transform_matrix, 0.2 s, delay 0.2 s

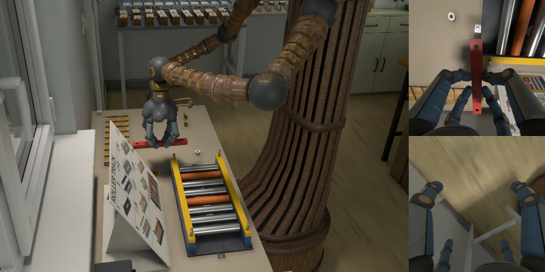R 417 -621 558, 0 0 -100, 0 100 0, 195, tips 0 -110 179, 109 0 179, 0 109 179, -109 0 179. L 630 166 904, 1 1 -100, -61 79 0, 33, tips 0 26 178, 27 -1 179, 1 -26 178, -26 1 178. Base. Camera 992 1494 1753, -32 -80 -51, -93 35 3
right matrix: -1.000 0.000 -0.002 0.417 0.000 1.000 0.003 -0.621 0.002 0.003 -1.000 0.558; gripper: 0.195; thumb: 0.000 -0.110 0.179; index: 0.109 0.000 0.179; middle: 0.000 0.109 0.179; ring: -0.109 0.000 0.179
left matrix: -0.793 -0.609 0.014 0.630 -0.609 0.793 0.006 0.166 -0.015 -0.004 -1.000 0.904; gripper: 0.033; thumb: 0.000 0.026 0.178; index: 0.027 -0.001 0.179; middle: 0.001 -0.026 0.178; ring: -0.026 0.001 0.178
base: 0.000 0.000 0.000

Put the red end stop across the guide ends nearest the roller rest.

right matrix: -1.000 0.000 -0.003 0.417 0.000 1.000 0.002 -0.621 0.003 0.002 -1.000 0.559
left matrix: -0.812 -0.584 -0.001 0.546 -0.584 0.812 -0.001 0.207 0.001 0.000 -1.000 0.911; gripper: 0.018; thumb: 0.000 0.017 0.174; index: 0.013 0.007 0.172; middle: -0.004 -0.015 0.173; ring: -0.015 -0.004 0.173
base: 0.000 0.000 -0.001
